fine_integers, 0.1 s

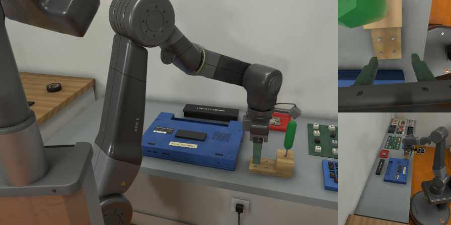R 275 -413 886, 0 0 -100, -97 25 0, 60. Base. Camera -486 -192 1438, 88 3 -47, 0 -100 -5
27509,-41271,88575,-19244,24825,34,6028,0,0,0

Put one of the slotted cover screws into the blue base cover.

27509,-41262,86013,-19243,24843,9,2028,1,-7,-3
